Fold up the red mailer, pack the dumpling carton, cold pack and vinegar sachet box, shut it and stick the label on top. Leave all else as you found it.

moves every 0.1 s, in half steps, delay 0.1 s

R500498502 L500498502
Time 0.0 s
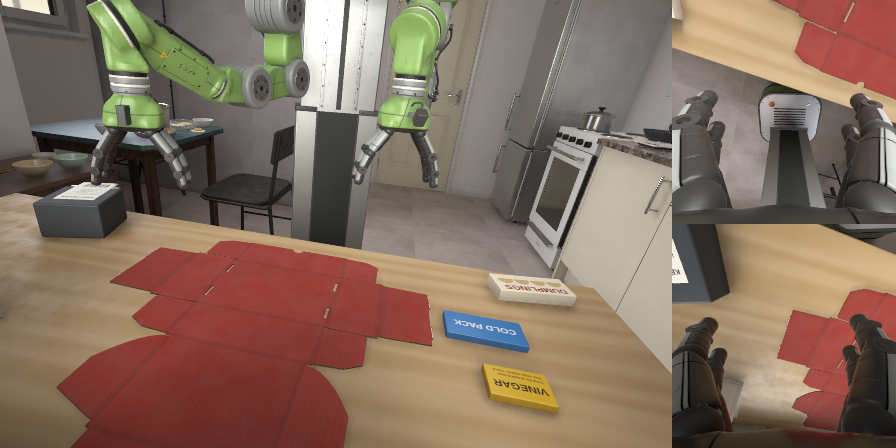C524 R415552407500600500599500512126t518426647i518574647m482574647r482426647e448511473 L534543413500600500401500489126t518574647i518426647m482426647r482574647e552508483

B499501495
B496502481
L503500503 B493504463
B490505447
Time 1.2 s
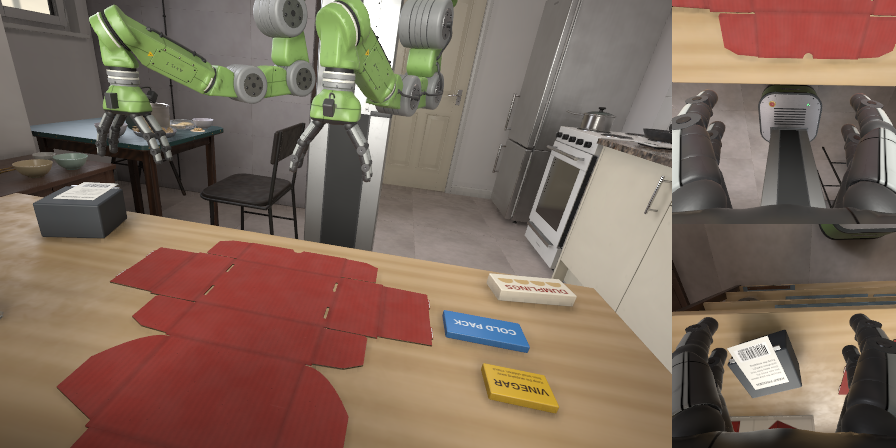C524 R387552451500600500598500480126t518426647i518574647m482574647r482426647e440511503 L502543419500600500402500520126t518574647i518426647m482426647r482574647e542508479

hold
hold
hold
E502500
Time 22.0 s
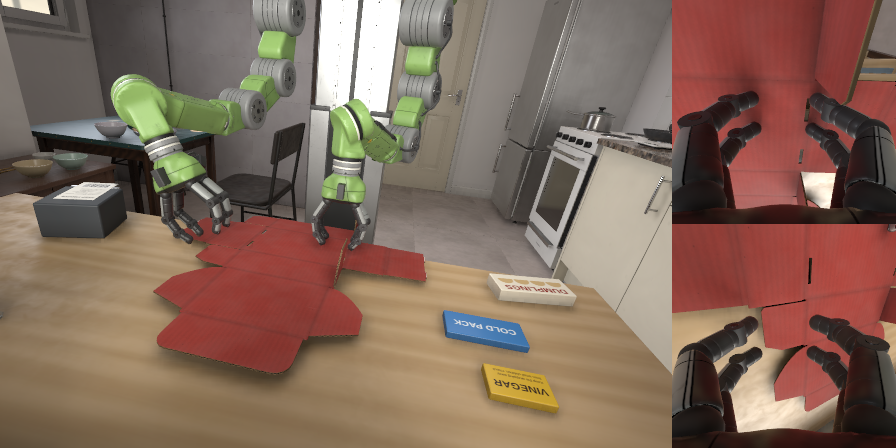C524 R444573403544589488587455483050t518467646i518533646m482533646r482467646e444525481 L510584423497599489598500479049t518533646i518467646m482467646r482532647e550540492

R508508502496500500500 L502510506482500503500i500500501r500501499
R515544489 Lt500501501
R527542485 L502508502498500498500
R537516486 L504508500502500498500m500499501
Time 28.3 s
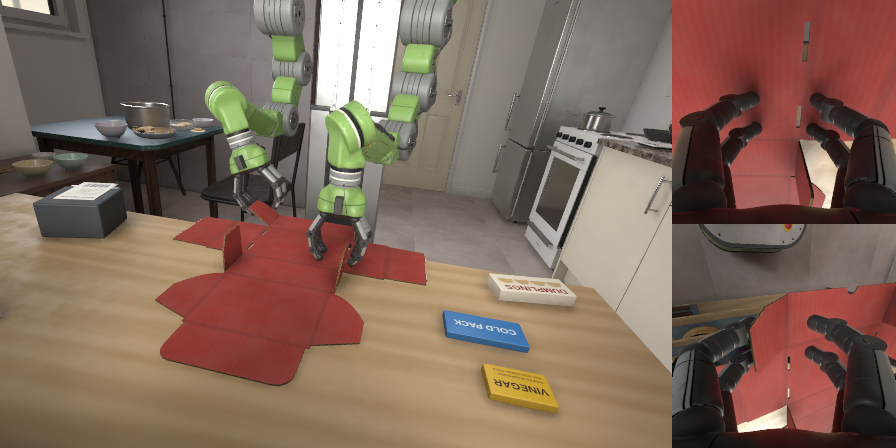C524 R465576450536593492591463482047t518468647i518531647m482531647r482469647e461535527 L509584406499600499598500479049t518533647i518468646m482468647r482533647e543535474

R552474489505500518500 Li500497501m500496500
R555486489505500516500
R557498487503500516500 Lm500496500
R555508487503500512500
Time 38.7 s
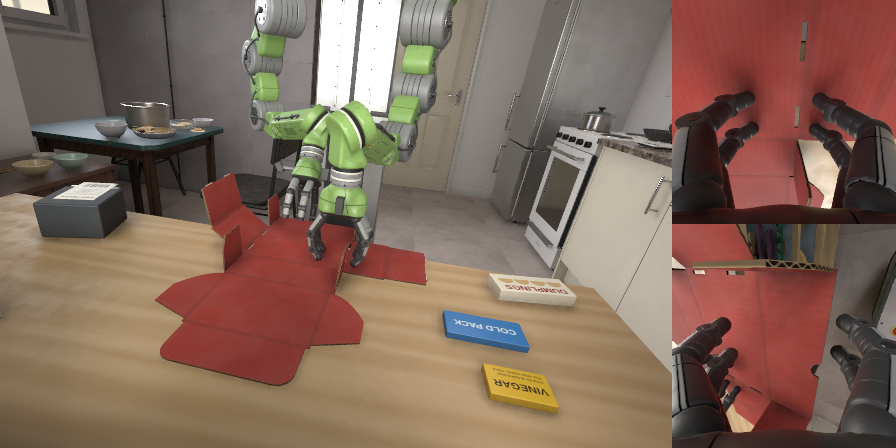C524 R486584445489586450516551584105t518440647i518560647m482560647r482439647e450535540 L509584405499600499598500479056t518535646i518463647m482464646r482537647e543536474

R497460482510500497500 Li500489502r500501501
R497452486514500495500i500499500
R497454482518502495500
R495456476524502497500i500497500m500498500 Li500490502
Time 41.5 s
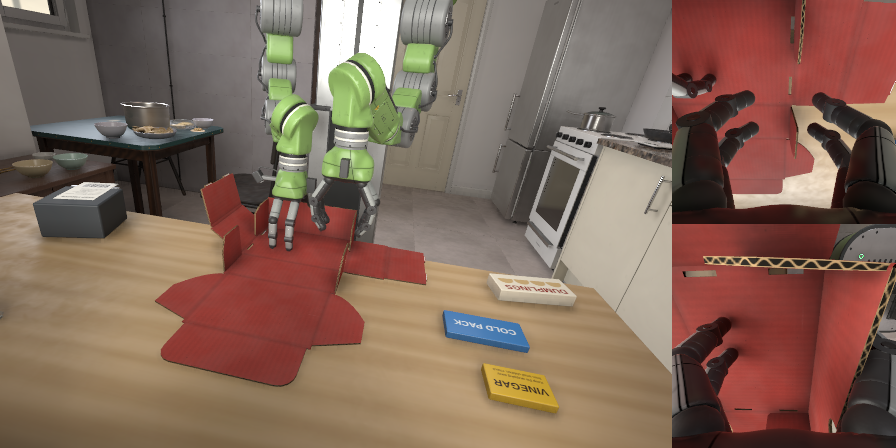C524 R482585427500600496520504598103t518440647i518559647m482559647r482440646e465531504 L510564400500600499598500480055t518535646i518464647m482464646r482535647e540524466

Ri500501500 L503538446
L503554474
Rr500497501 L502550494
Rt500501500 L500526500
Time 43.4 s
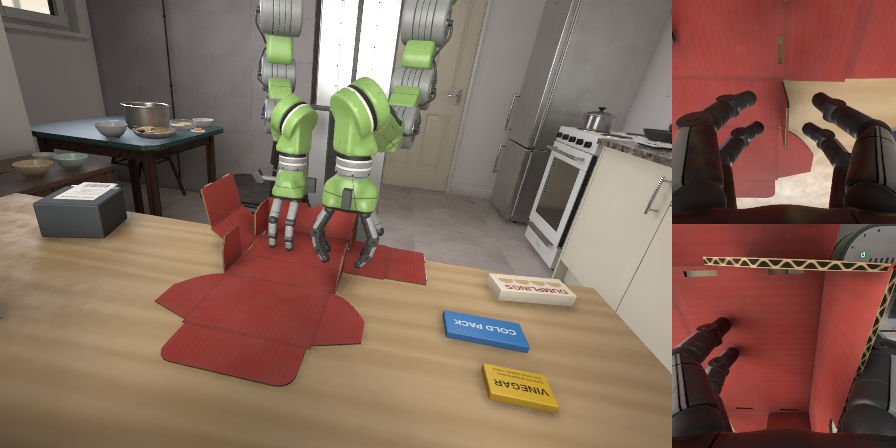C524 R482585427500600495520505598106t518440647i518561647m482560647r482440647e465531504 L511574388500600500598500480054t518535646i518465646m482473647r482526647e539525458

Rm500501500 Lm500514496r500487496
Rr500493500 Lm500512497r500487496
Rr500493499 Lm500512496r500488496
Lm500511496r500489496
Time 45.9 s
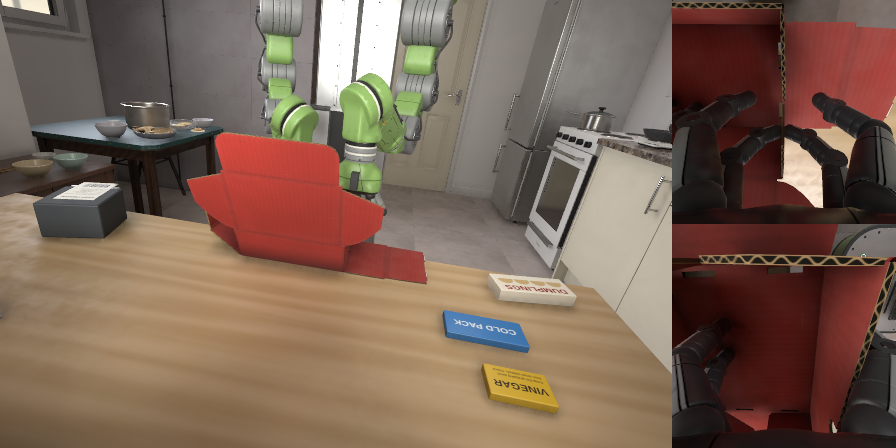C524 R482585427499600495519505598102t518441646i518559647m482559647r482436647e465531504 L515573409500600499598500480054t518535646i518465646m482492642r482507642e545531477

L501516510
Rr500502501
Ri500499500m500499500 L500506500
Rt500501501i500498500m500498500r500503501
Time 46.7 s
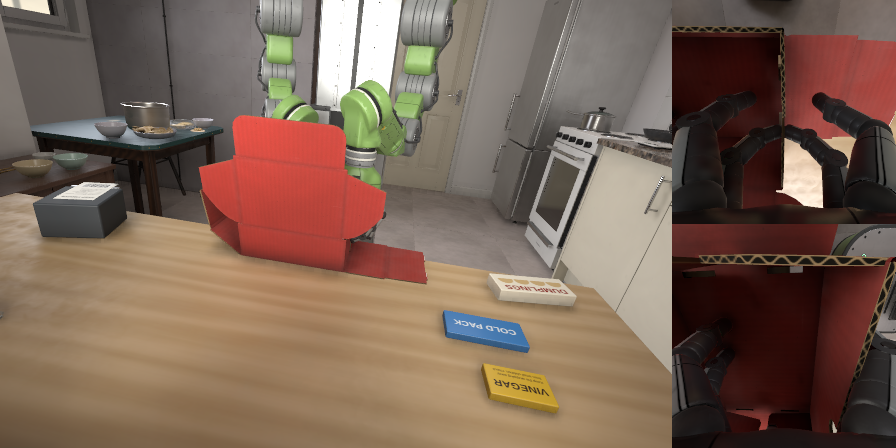C524 R482585427499600495519505598100t518441646i518557647m482557647r482436647e465531504 L516575412500600499598500481054t518535646i518465646m482492642r482506642e546533479

Rt500500501r500501501 L498510504500498500500
Ri500501500m500501500 L500506500
Rt500499500
Ri500501500r500501500
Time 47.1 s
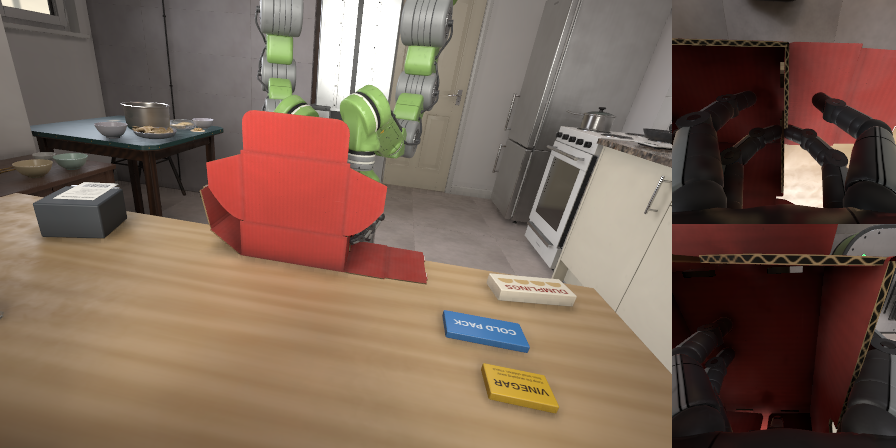C524 R482585427499600495519505598101t518441647i518558647m482559647r482436647e465531504 L516577413500600499598500482054t518535646i518465646m482492642r482506642e547534481

Rt500501500i500499500m500499500r500502500 Lt500496500i500506500
Ri500497500m500497500r500504501 Lt500484501i500508502
Lt500485502i500516497
Ri500499500m500499500r500503501 Lt500484501i500517496
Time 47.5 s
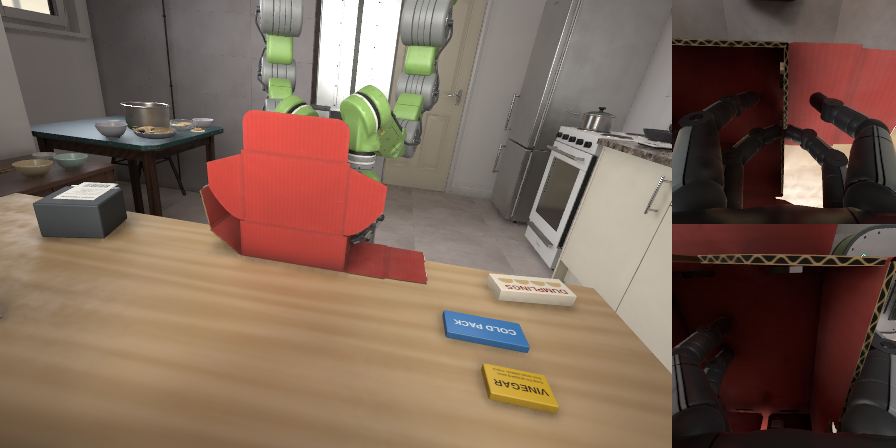C524 R482585427499600495519505598101t518441646i518558647m482558647r482436646e465531504 L516577413499600499598500482045t518529647i518469647m482492642r482506642e547534481

Rt500500501i500501500r500502501 Lt500485499i500517495
Rm500501500 Li500514497
Rr500501501 Li500512497
Ri500501500m500501500 Li500512497
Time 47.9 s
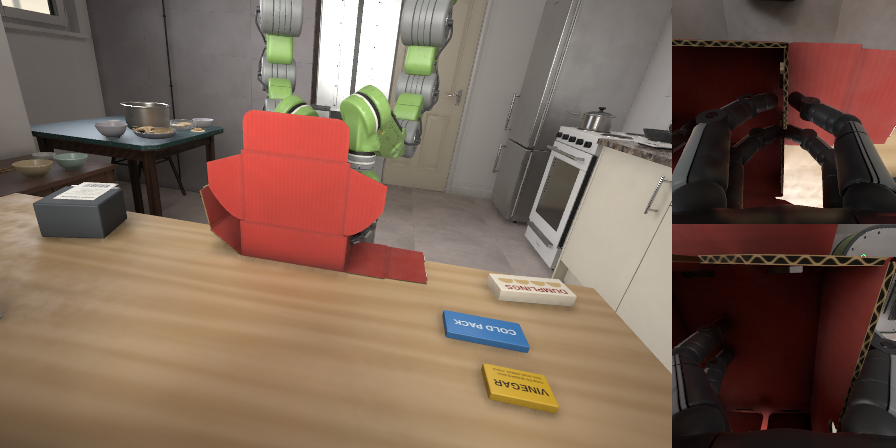C524 R482585427499600495519505598101t518441646i518558647m482558647r482436646e465531504 L516577413500600499598500482005t518510647i518488643m482492642r482506642e547534481

hold
Rt500499500i500501500m500501500 Li500513495
Lt500496498i500512494
Lt500494497
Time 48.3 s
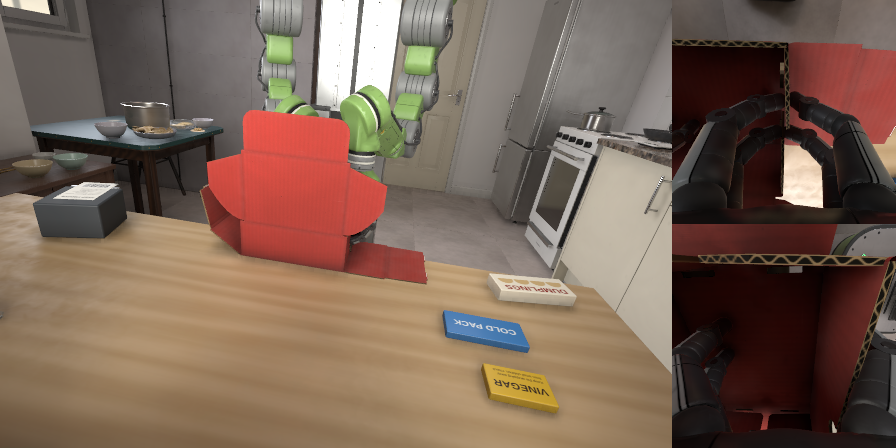C524 R482585427499600495519505598102t518441646i518559647m482559647r482436647e465531504 L516577413500600499598500482000t518510648i518495642m482492642r482506642e547534481

Lt500491496i500509495
R498520504t500500501i500499500m500499500 Lt500488495
R498506506i500500501 L500508500t500486494r500488494
R496486508t500498500i500502500m500501500r500502500 L500516500
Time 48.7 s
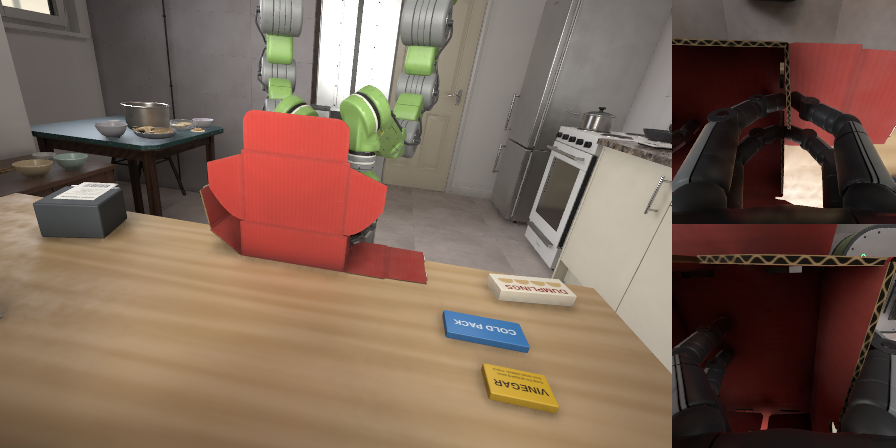C524 R482585427499600495519505598103t518440646i518559647m482560647r482435647e465531504 L516577413500600499598500482000t518510647i518496642m482492642r482506642e547534481

R497466510t500498500i500503500m500503500 L500520500
R498450508506498498500i500503499 L500524500
R500442508m500502500 L502522502t500499500
R500434506
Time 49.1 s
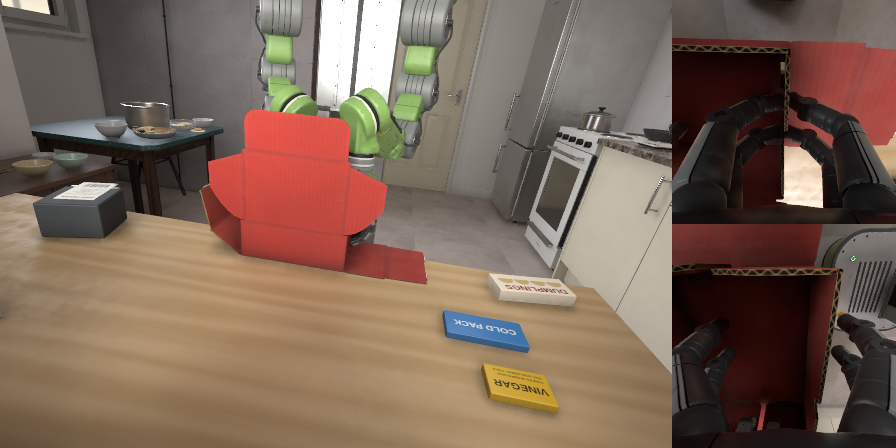C524 R482579429500600499519501598108t518438647i518562647m482561647r482437647e465528503 L515578413499600499598500482000t518508646i518495641m482492642r482506641e547535481

R500426504
R502424502 L502516500t501495499
R502446502 Lt501491497
Lt501488495
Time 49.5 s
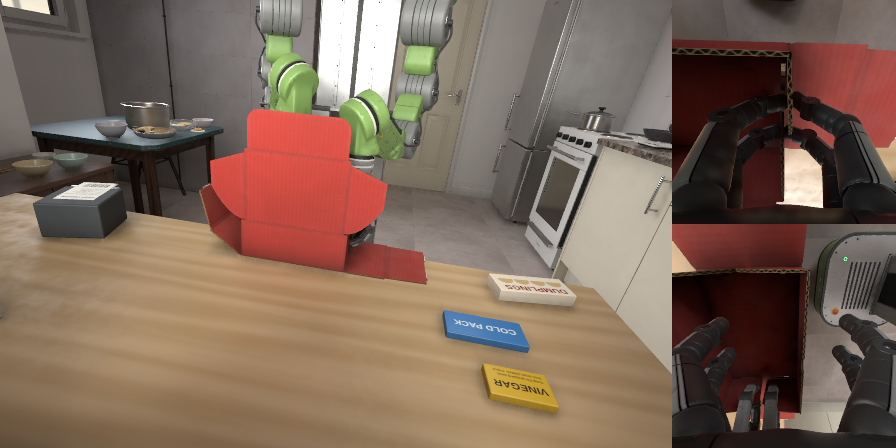C524 R482564430501600499518501598109t518438647i518563646m482562647r482437647e465522503 L515579413499600499598500482000t518512648i518497640m482492641r482506641e547535482

R500498500
hold
R498498498t500503500i500498500m500499500r500502500
R486468499498498502500t500508500i500492500m500493500r500507500 L502512500
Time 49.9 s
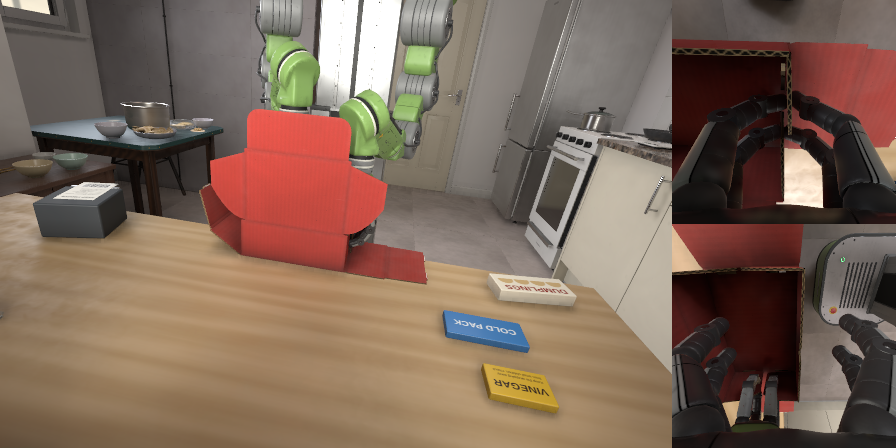C524 R482561430500600500518500598109t518438647i518563646m482562647r482437647e465520502 L515579413499600499598500482000t519511648i518497640m482492641r482506641e547535482

R470432496494494502500t500512500i500487500m500488500r500512500 L502506500
R444422495486490503500i500487500m500488500r500512500 L502502500
R420438498482488505500t500506500i500487500m500489500r500512500e481488525 L502498500
R404454499480482507500t500504500i500487500m500488500r500512500e480504529
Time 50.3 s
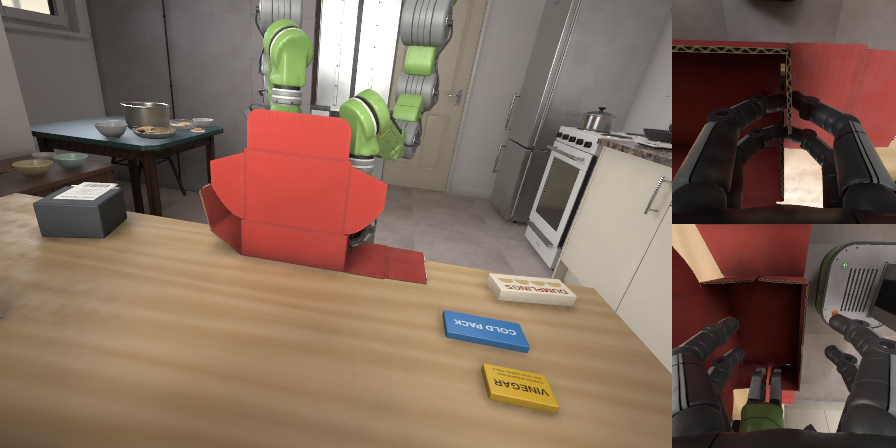C524 R476551429499600495515505599086t518449647i518551646m482552647r482448647e464515503 L516579413500600499598500482000t519511648i518497640m482492642r482506641e547535481

R398460499478476509500t500504500i500488500m500488500r500512500e481516525 L500500500e500500498
R404470495479464513500t500506500i500495500m500495500r500505500 Le500494500
R413482493479450517500t500508500i500496500m500495500r500505500
R425492490481442521500t500509500
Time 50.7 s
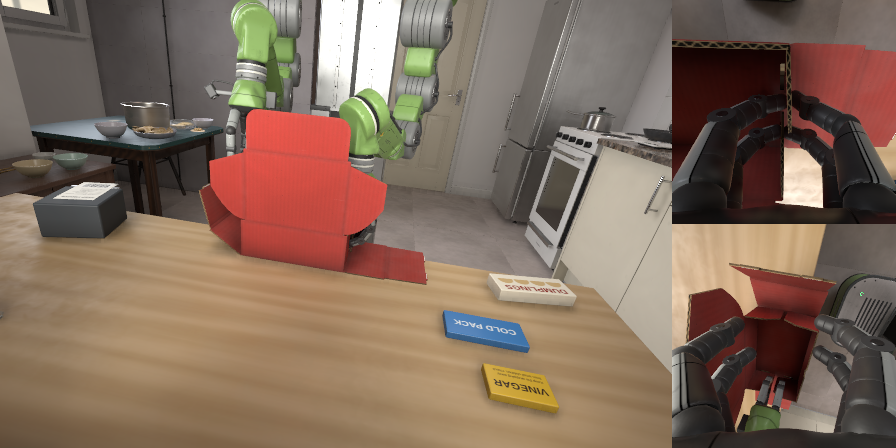C524 R456543428496598480497520598068t518454647i518538646m482539647r482461647e460517509 L516578413500600500598500482000t519511648i518497641m482492642r482506641e547535481

R435500489483440521500t500501500i500494500m500494500r500506500
R445504489485440521500t500510499i500482497m500481497r500519497
R451506489485438521500t500503500i500501500m500499500r500501500
R453508488485438521500m500505500r500495500
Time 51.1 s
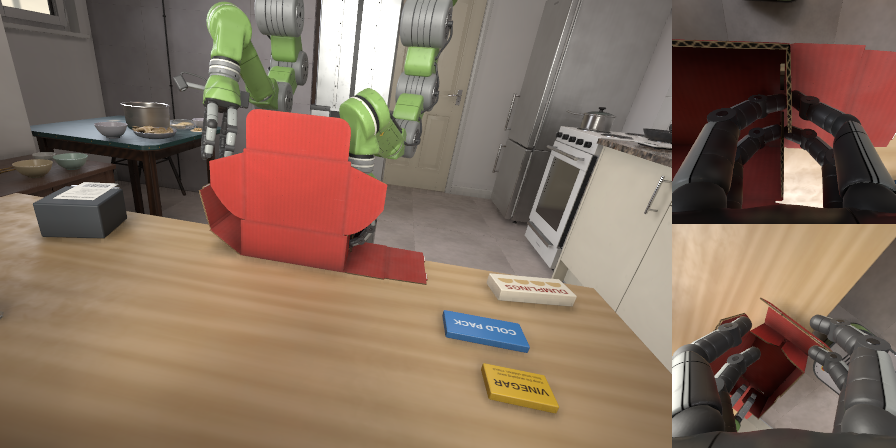C524 R442542425495594466454528584053t518462646i518531646m482531646r482469646e458519513 L516578413500600500598500482000t519511648i518497641m482492642r482506641e547534481

R453506488485438521500i500509501m500509501r500491501
R453508488487440521500
R455510488487440521500
R459524488487442519500
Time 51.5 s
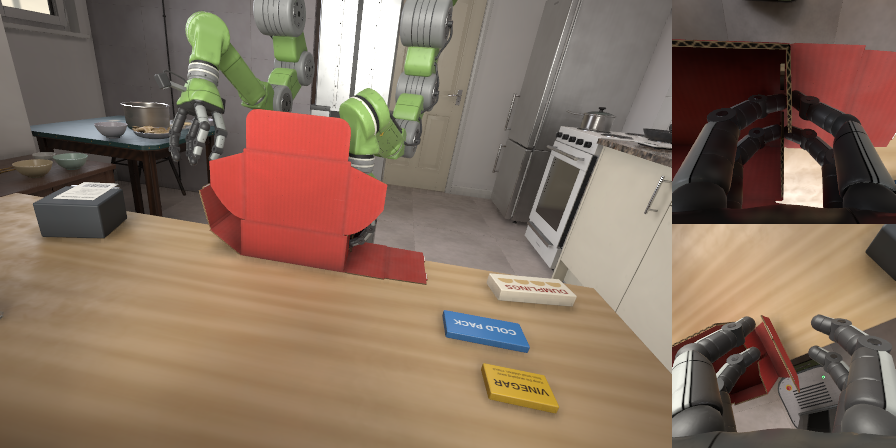C524 R432543422499590456419525553055t518464647i518535646m482535647r482465646e457521514 L516578413500600500598500482000t519511648i518497641m482492642r482506641e547534481

R463542490487446517500
R478560493491464513500
R498568496494484506500
R532552494496498500500
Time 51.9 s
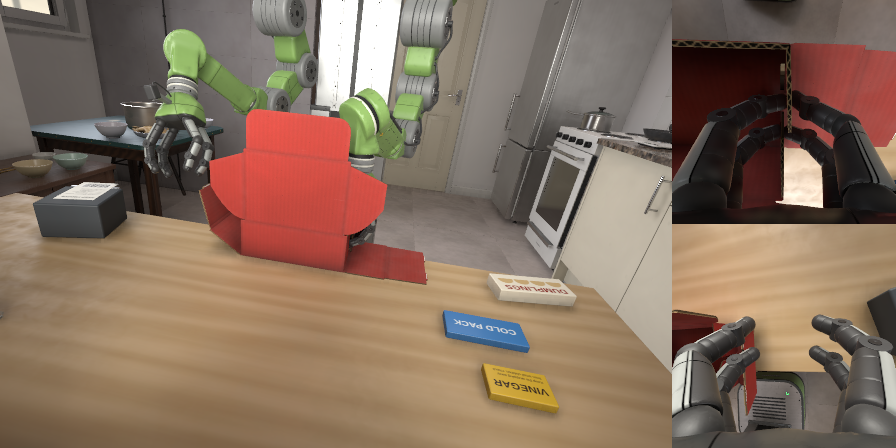C524 R425551419506586450403518519055t518464647i518536646m482536647r482465646e455524514 L515578413500600500598500482000t519511648i518497641m482492642r482506641e547534481

R562522491492502498500
R577500488490502499500
R583496488490502497500
R581498488492502496500
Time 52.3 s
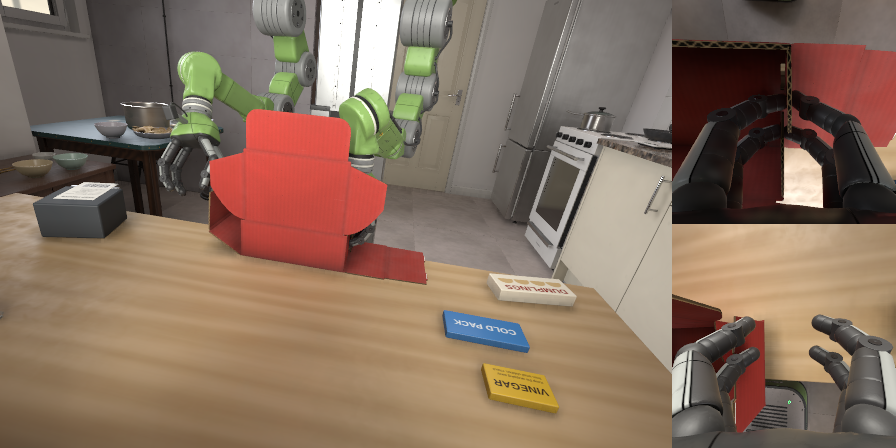C524 R435558417507584446403519517055t518464647i518536646m482536647r482465646e459528519 L515578413500600499598500482000t519511648i518497641m482492642r482506641e547534481

R579502488496500496500
R575504488498500496500
R569506488498500494500
R562510491r500498501
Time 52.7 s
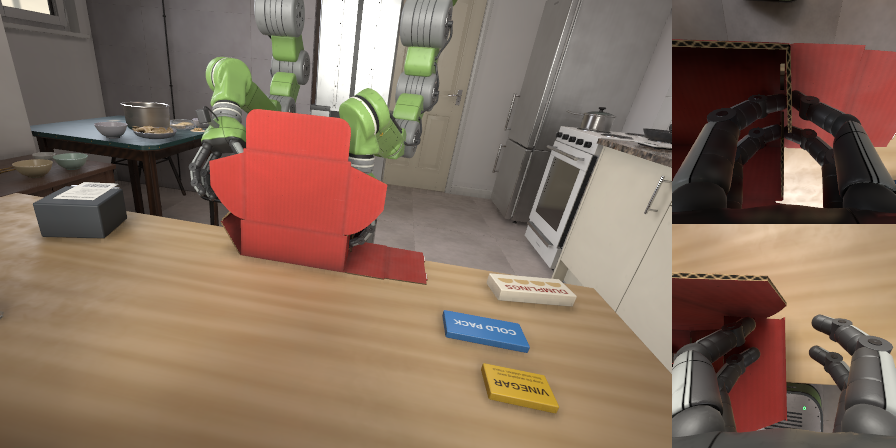C524 R451558414508582443404522517055t518464647i518536646m482536647r482465646e460529522 L516578413500600500598500482000t519511648i518497641m482492642r482506641e547534481

R554516491496500498500
R544524494494500500500
R532532494494500500500
R520544497496500502500
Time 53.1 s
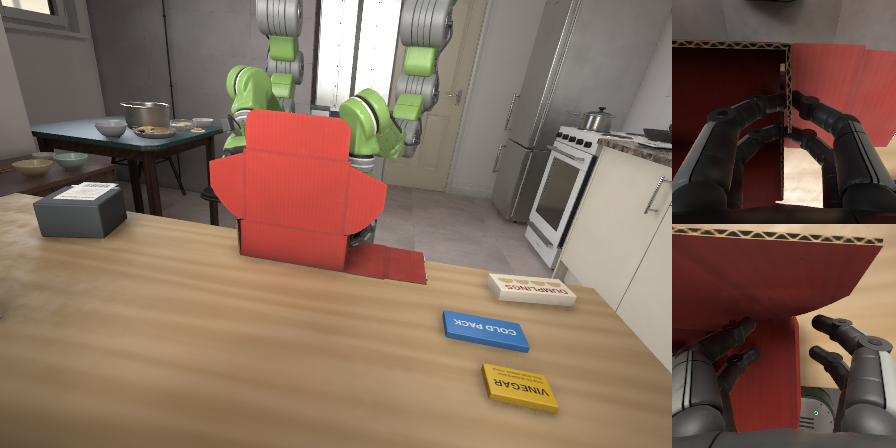C524 R462561412509580441404524517055t518464647i518536646m482536647r482465647e460531523 L516578413500600500598500482000t519511648i518497641m482492642r482506641e547534481

R512550499496500504500
R506536500
R502516502
hold
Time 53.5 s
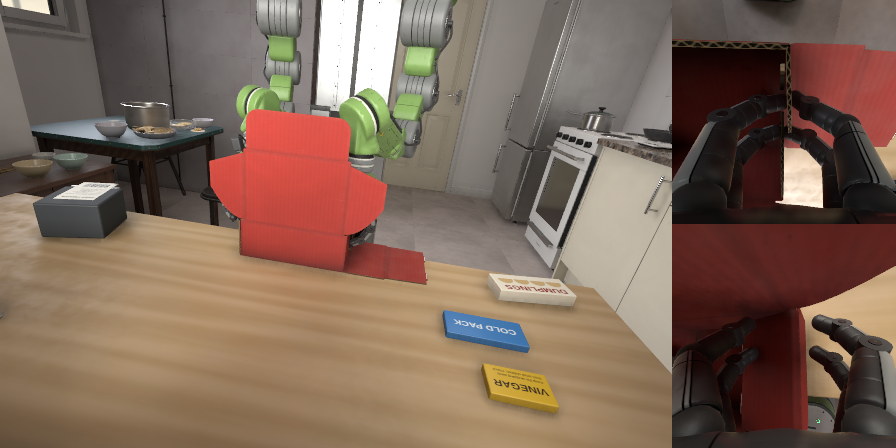C524 R465569411508579439404523517055t518464647i518536646m482536647r482462647e460533525 L516578413500600500598500482000t519511648i518497641m482492642r482506641e547534481

hold
R500514500495502510500t500502500i500499500m500498500
R500526500491504519500t500505500i500495500m500495500r500500499
R500530500489502525500
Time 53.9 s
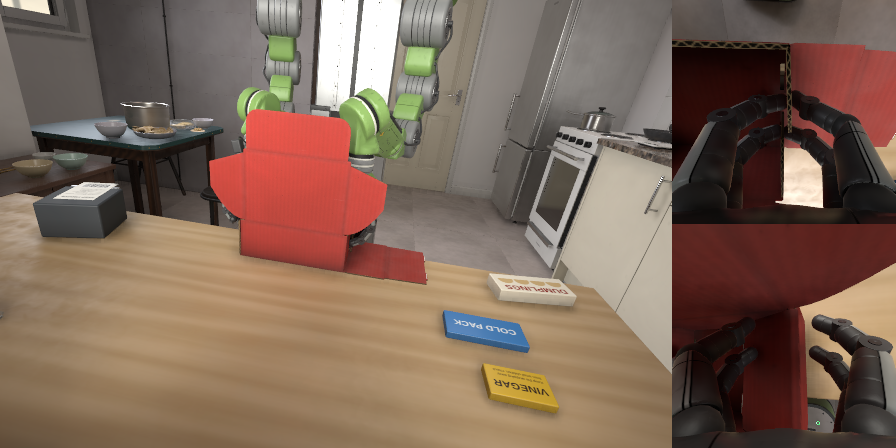C524 R465570411506578438404521517055t518465647i518536646m482535647r482462647e460534526 L516578413500600500598500482000t519511648i518497641m482492642r482506641e547534481

R500524500489502525500t500505500i500495500m500495500
R500522500491500524500t500505500i500495500m500495500
R500518500493500522500t500505500i500495500m500495500
R500514500495500520500t500505500i500495500m500495500r500500501
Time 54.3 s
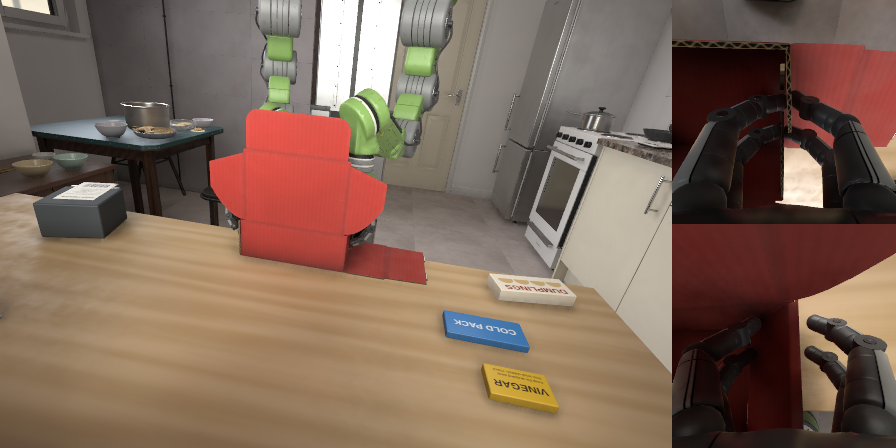C524 R465576411493574433402506517043t518471647i518530646m482530647r482461646e460535529 L516578413500600500598500482000t519511648i518497641m482492642r482506641e547534481

R500512502499500516500t500505500i500495500m500495500
R498510502501500514500t500505500i500496500m500495500
R496508502503500512500t500505500i500496500m500495500r500501500
R498506502503500510500t501500500i500496500m500495500
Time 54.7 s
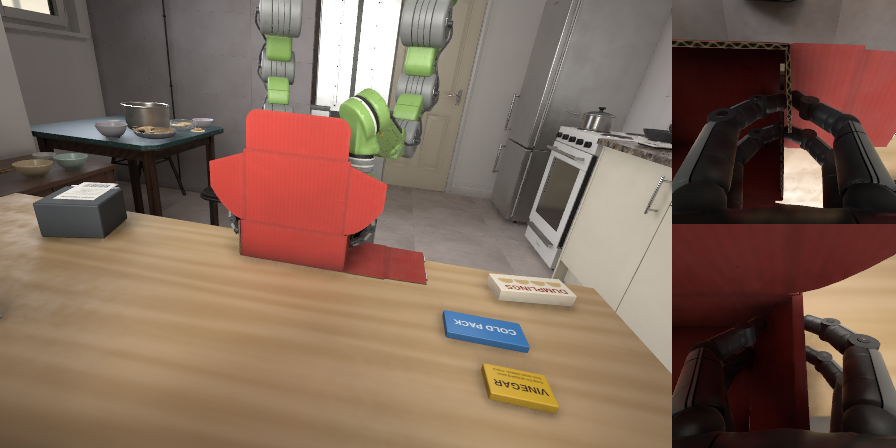C524 R464578411484572432402494517031t518477647i518524646m482524647r482460647e459536529 L516578413500600500598500482000t519511648i518497641m482492642r482506641e547534481

R498504502t500499500i500496500m500495500
R496502502i500496500m500495500
Ri500501500m500495500
R496500502500500502500m500495500
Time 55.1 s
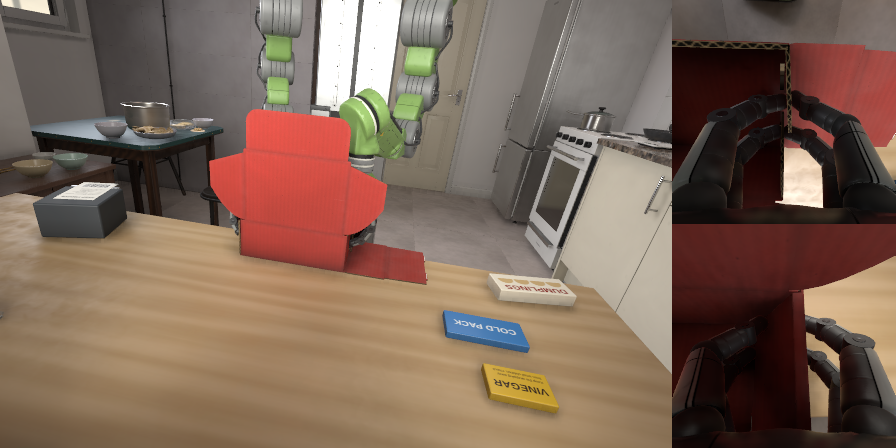C524 R464579411481572433402490517027t519477647i518520646m482518647r482460647e459536528 L516578413500600500598500482000t519511648i518497641m482492642r482506641e547534481

R496500502i500499500m500499500
R494500502t500513496i500482494m500484493r500519497
Rt500525490i500467484m500470483r500536490
R496508500t500531484i500461476m500461474r500544483
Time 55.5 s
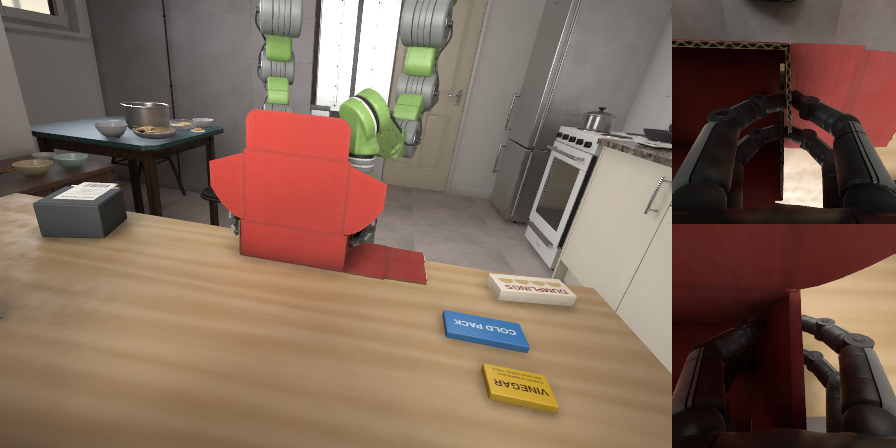C524 R463579411480572433402489517023t518478646i518517646m482513646r482463646e459536529 L516578413500600500598500482000t519511648i518497641m482492642r482506641e547534481

R500518500t500524488i500468481m500468480r500532488
R502522502t500520489i500476485m500476484r500514495
R502528502t500521489i500474484m500474483r500515495
R502534502t500520489i500473483m500473481r500521491 L500504502502500500500
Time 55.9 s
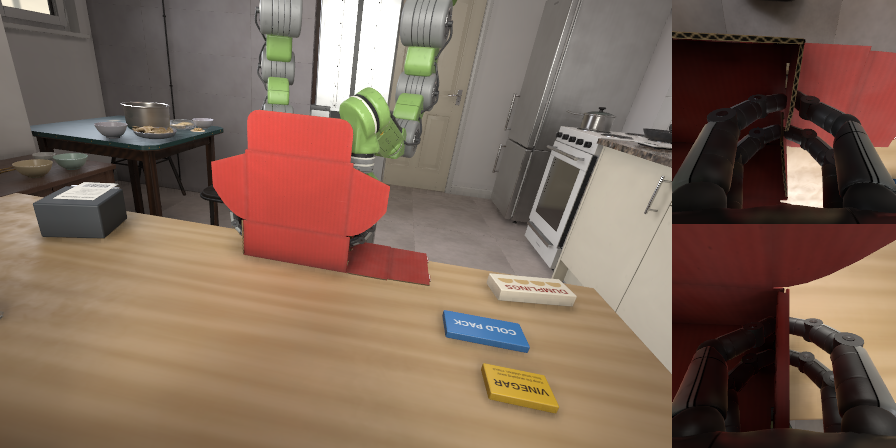C524 R462580411481572433402489517003t519488643i518506641m482503641r482484641e459536528 L516578413500600499598500482000t520511648i518496641m482492642r482506641e547534481

R500536502
R500538502500502500500
hold
hold
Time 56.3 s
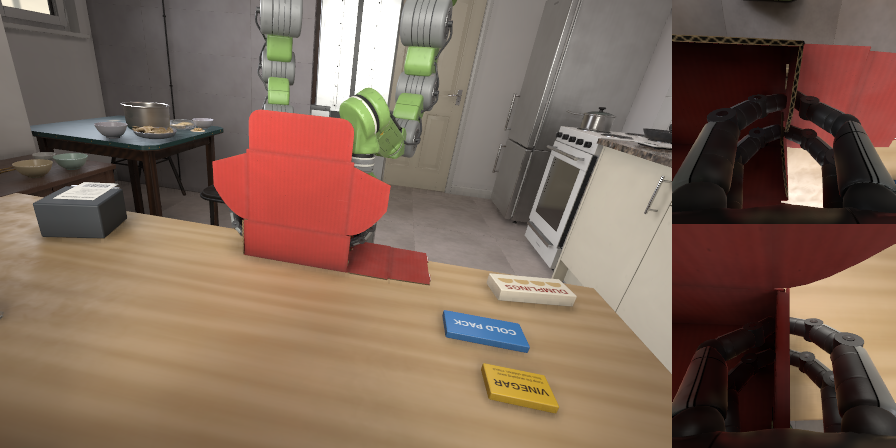C524 R463580411481572433402490516003t519488643i518507641m482503641r482484642e459536528 L516578413500600499598500482000t520511648i518496641m482492642r482506642e547534481

R500542502t500518491i500476486m500476484r500517493
R500546502t500512495i500483492m500483491r500508498
Rt500506498i500491497m500491496r500500501
Rt500503499i500495499m500495498r500495502
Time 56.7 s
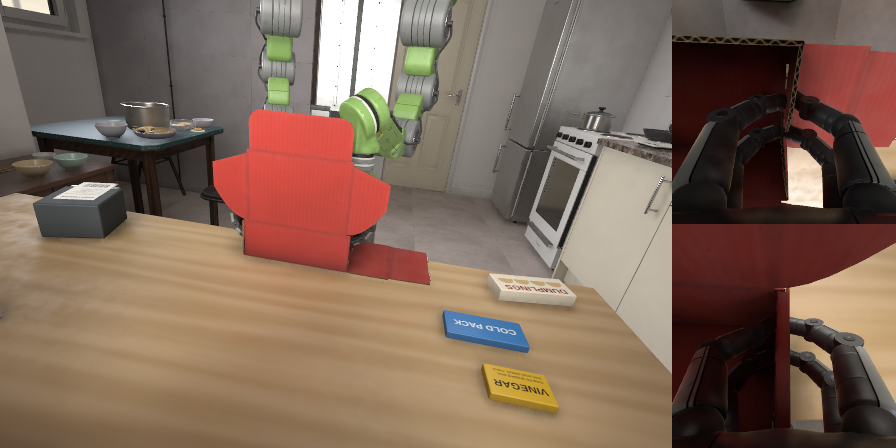C524 R463580411481572433402490516003t519488643i518507641m482504641r482484642e460536528 L516578414500600499598500482000t520511648i518496641m482492642r482506642e547534481

R498546502t500501500i500498500m500498500r500492503
R498540502t499499501i500500501m500499501r500490503
R498532502t499498501i500501501m500501501r500488503
R498524502t500497501i500502501m500501501r500487503
